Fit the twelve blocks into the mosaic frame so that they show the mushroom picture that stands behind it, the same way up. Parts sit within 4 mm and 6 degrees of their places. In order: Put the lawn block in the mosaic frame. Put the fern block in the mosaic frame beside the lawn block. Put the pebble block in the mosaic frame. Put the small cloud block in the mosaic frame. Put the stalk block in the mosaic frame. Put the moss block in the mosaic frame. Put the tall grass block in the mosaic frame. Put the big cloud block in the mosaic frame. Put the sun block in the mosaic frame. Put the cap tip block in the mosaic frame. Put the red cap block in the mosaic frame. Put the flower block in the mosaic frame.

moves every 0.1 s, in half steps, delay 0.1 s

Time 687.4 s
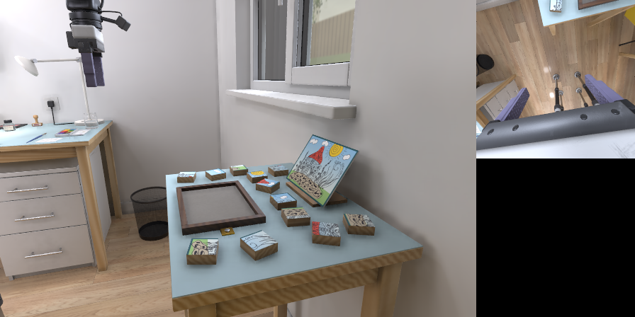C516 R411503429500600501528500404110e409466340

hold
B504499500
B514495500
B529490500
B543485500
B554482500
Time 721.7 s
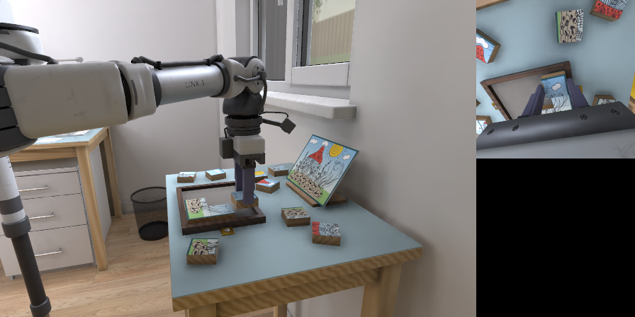C516 R503558377501600500525500403044e439505312

hold
hold
R500504500
R500508500
R500510500
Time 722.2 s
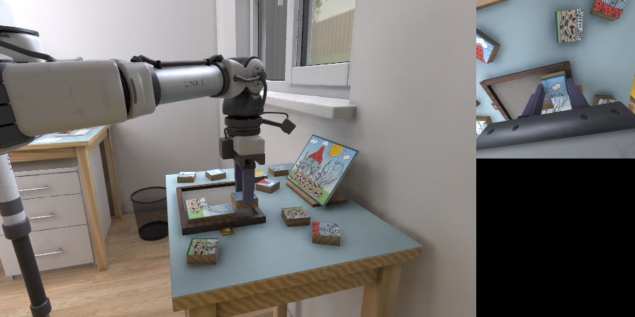C516 R503558377501600500525500403044e439505312

R498510500
R498510500
R496510500
R498510500
R498510500
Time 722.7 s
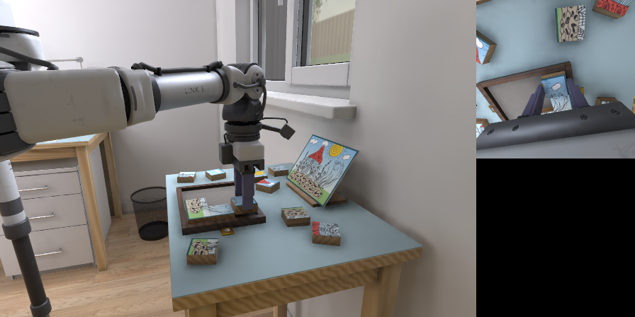C516 R502561377501600500525500403044e439507312

R502510498
R502510496
R504508496
R502508498
hold
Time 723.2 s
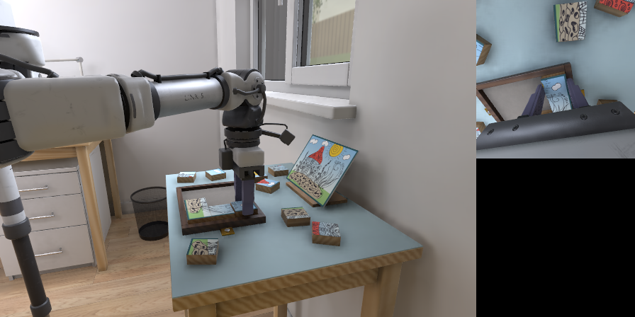C516 R503563376501600500525500403044e438508312

hold
hold
R502500500500500500514
hold
hold
hold
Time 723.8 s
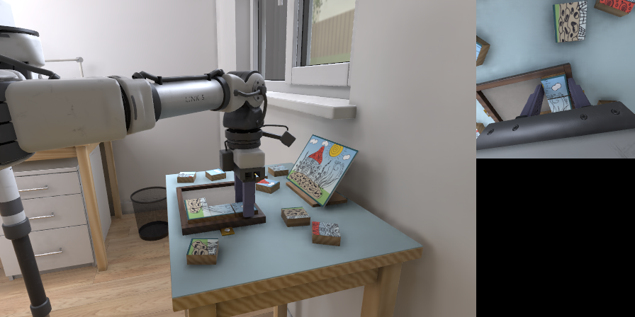C516 R503564376500600500525499403055e439508312

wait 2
R500492500
R498474500
R508464498500502500500
R522470495500504500500
R546482492500508500500e525484517
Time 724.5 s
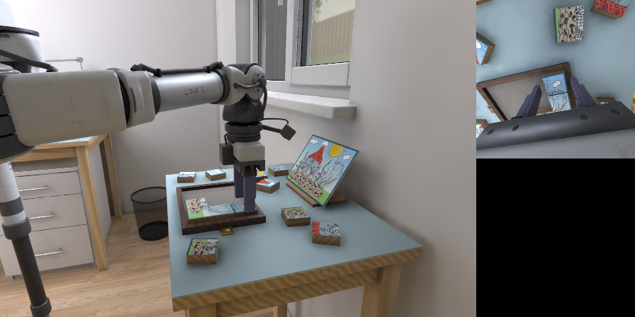C516 R503560376501600500525499403058e439507312

R569492488500512500500e535486524
R585498485500514500500e546490534
R589508485500514500500
R575512486500512500500
R554516491500508498500
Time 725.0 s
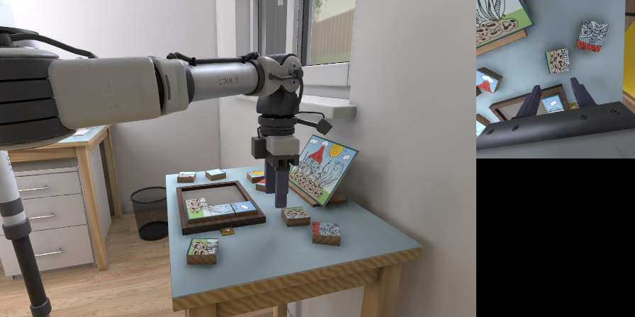C516 R520558374500600500516500401058e448504318

R532514494500506498500
hold
hold
hold
hold
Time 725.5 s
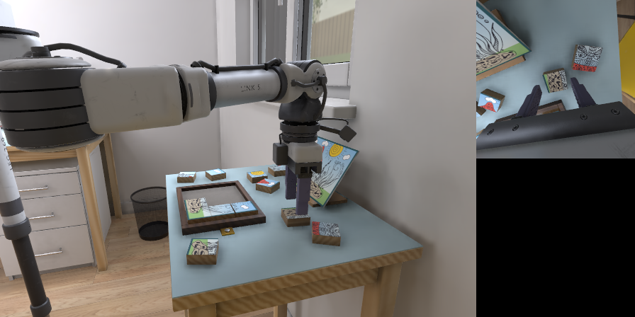C516 R528560372501600500511500401058e452506322

R500512500
R500524500
R500528500
R500522500
R500512500
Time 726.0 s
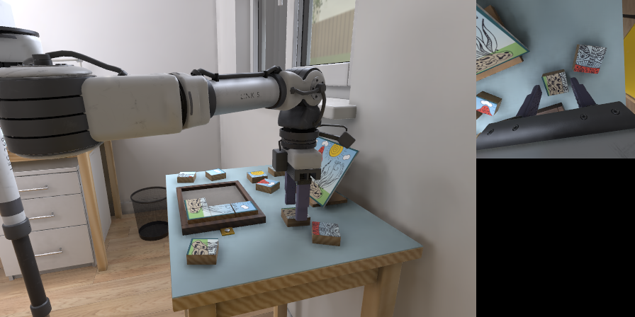C516 R528564372501600500511500401058e451508322

hold
R500500500500498500500
hold
hold
hold
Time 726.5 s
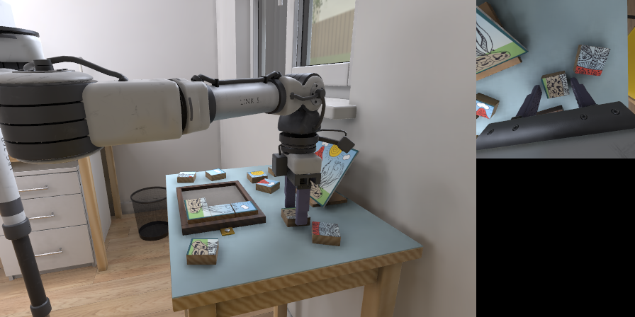C516 R528565372501600500512500401058e451509322

R500500500500500500478
hold
hold
hold
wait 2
R500488500e498486498
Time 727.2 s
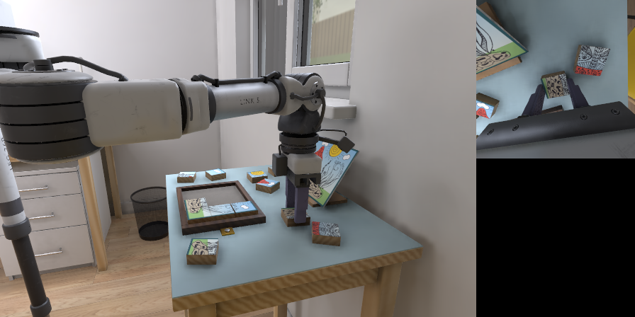C516 R528565372501600500512500401044e451509322

R500464500
R490450503500492500500
R473458512500476500500
R445472523500450500500
R416482535500420500500e466490470
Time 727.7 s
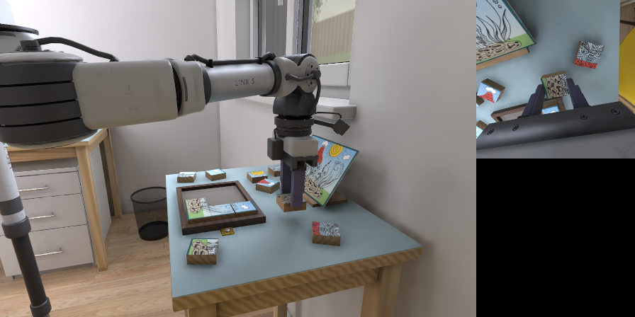C516 R524557374501600500522500403044e450505321

R396490544500402500500e460492466
R388494546500394502500e462496470
R386498546500394502500e465504476
R386500546500394502500e469508478
R388504546500396502500e475510483
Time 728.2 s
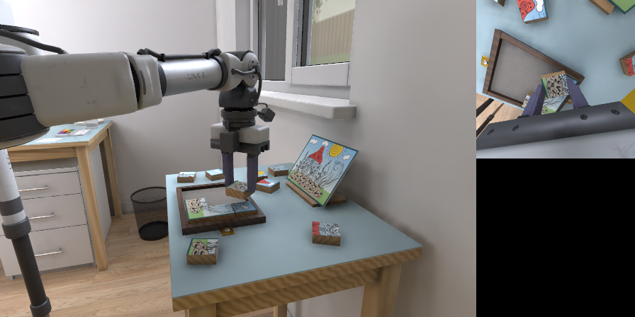C516 R501555383501600500583499445044e442503314

R392510546500398502500
R410512539500414502500
R435516528500438502500e494508496
R463512516500464502500
R484506507
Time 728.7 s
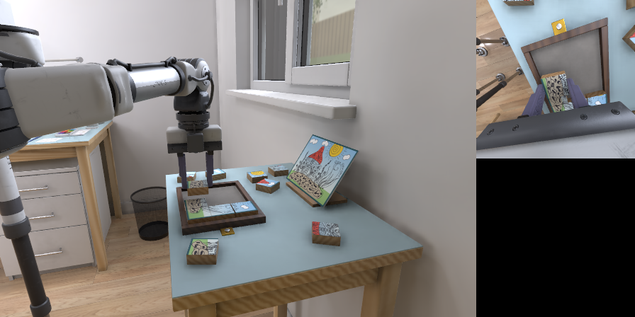C516 R477558392500600500598500519044e437506311

hold
hold
hold
R500504500
R500508500
R500510500
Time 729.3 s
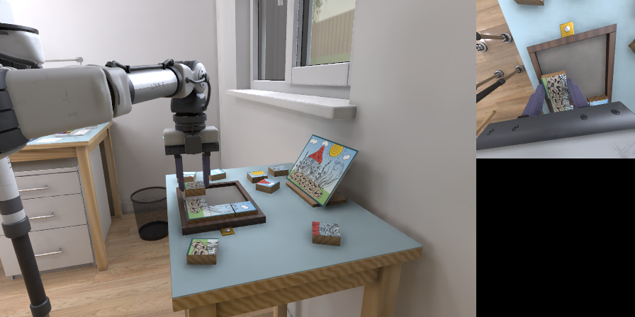C516 R475559393500600500597500525044e437506311

R500510500
R500510500
R500510500500500498500
R502510500
R500510498
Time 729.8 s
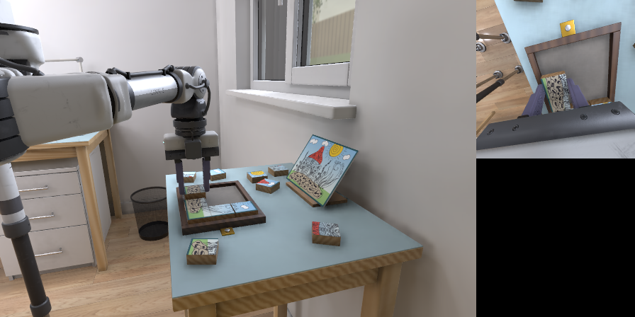C516 R475561393500600500597500525044e437508311

R498510496
R496508494
R496508496
R498508498
hold
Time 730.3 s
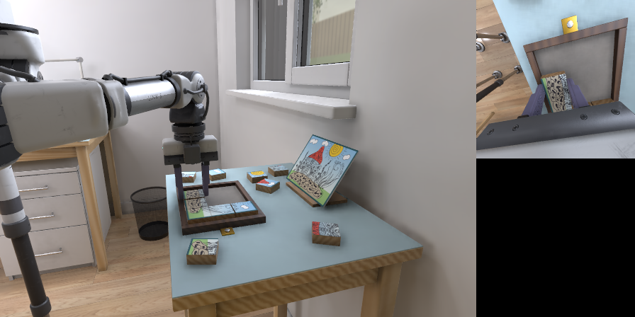C516 R474564392501600500597499525044e436509310

hold
R500500498500500500514
hold
hold
hold
hold
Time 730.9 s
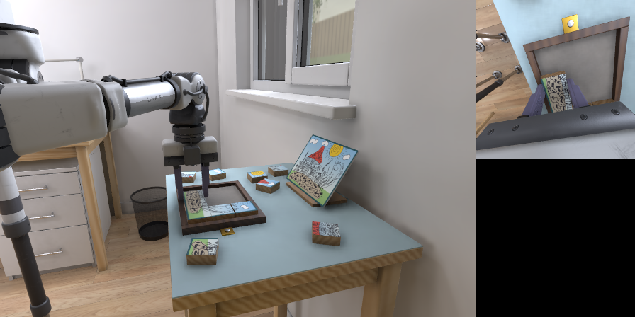C516 R474564392501600500597499525048e435510310

hold
hold
R500486500
R500470498
R503464482500502500500
R508474460500506500500
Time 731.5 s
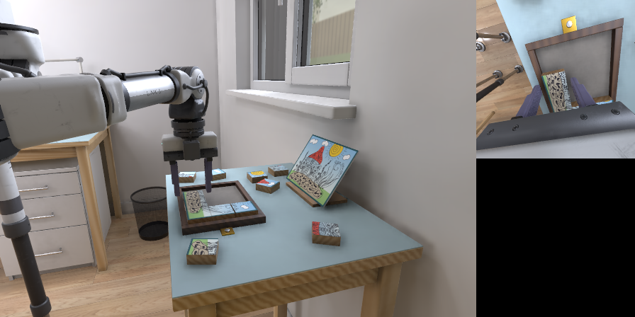C516 R474560392501600500597499525058e435508310

R518484421500514500500e440492471
R524492391500520500500e418492462
R529496372500522500500e410496463
R529502370500522500500e416502471
R529504374500522500500e431500480
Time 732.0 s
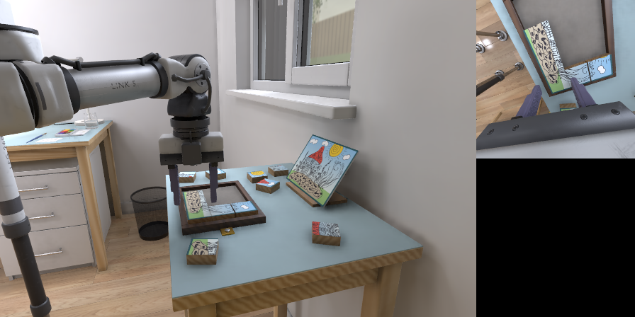C516 R479557372501600500599499513058e420506302

R526512382498520500500
R519516409498516500500
R513514439500510500500
R506510470500506500500
hold
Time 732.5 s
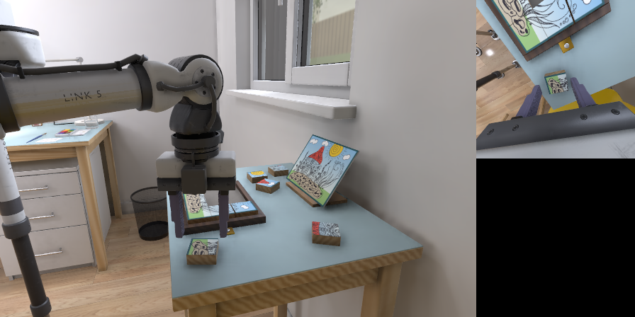C516 R485560346500600500600500498058e407508299

hold
hold
hold
R500512500
R500524500
R500528502
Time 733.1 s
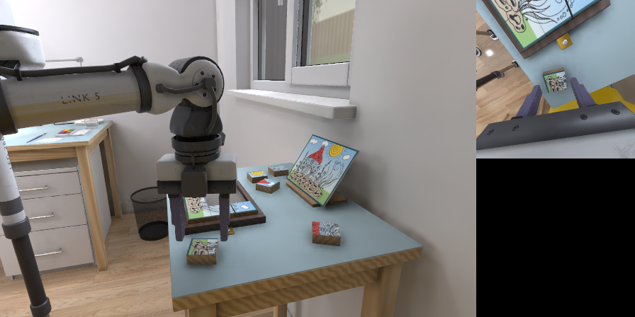C516 R486560345500600500600500497058e407509299

R500522502
R500512500
hold
hold
hold
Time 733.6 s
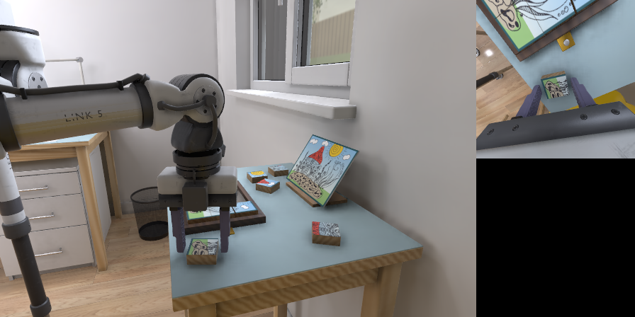C516 R485566345500600500600500497058e407511299

R500500500500500500478
hold
hold
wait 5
R500486500
R500464500e500476498
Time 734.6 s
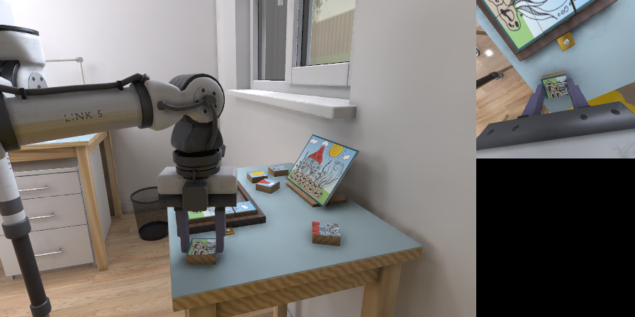C516 R485566345500600500600500497044e407511299

R499452512500498500500
R494458530500494500500
R487472563500490500500
R479484595500488500500e545488512
R474490620500484500500e559490515
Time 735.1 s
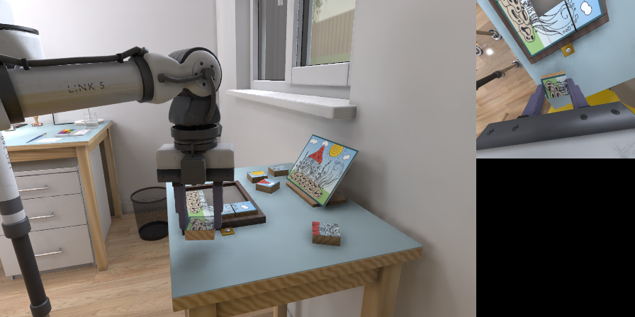C516 R484557351501600500600499500044e409507299

R473496628500482500500e573492522
R473498628500482500500e582500528
R473502628500482502500e592500537
R473502624502484500500e593496545
R474510620502484500500
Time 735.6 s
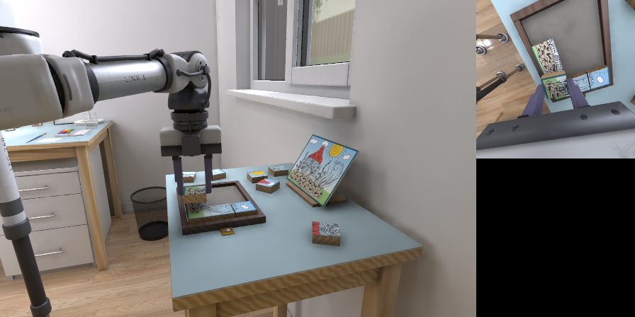C516 R477555382501600499599500515044e428505306

R477512601502486500500
R486512573500490500500
R492510540500494500500
R497506516
hold
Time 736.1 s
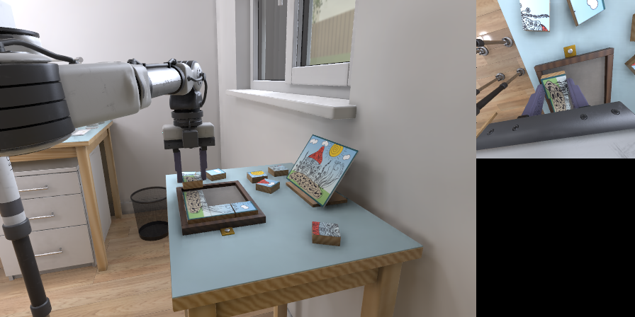C516 R472558404501600499597499525044e446505317

R500500500
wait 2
R500504500
R500508500502500500500
R500510500
R500510498
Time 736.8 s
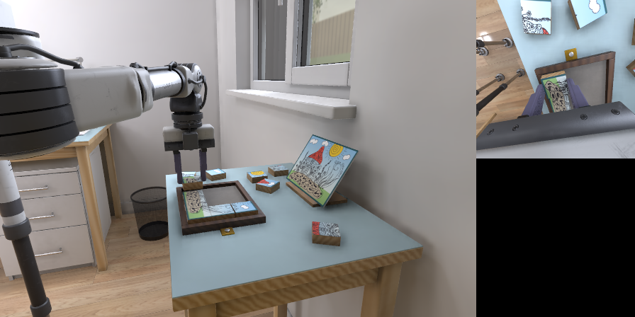C516 R472559404501600500597499525044e446506317

R502510498
R502510496
R502510498
R500510498
R496510500
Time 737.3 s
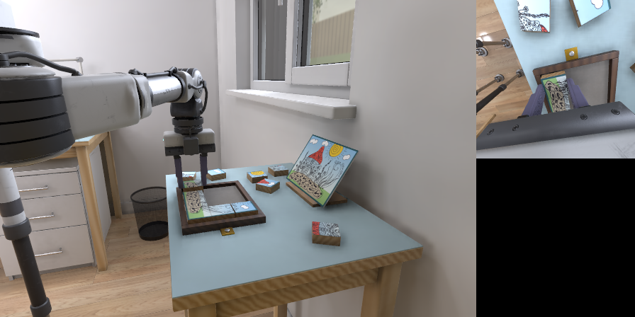C516 R472562404501600501597499525044e445508316

R494508500
R494508502
R498508502
hold
hold
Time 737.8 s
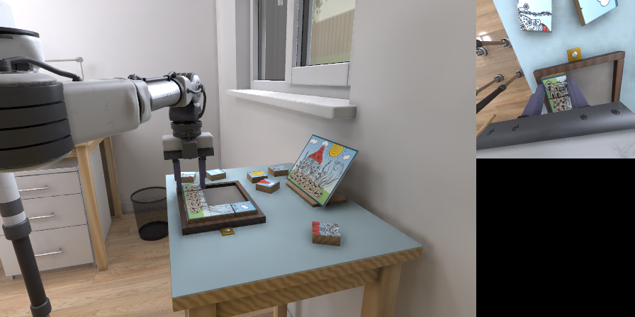C516 R471564404501600500597499525044e445509316

hold
R500500502500500500514
hold
hold
hold
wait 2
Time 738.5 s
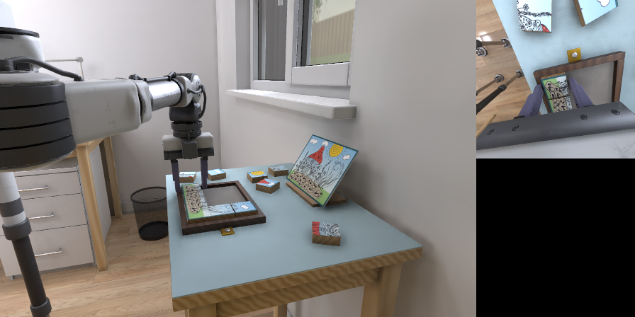C516 R471564404501600500597499525058e445509317

R500490498
R500474498
R498466506500492500500
R495472518500476500500
R490482539500450500500
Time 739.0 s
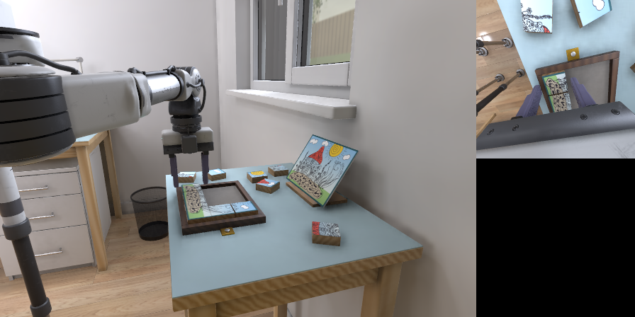C516 R471561404501600500597499525058e446507317

R485488559500424500500e548490541
R480494573500406500500e561490561
R480500577498398500500e562494563
R480506575500400500500e558508569
R482508573500404500500e554504567
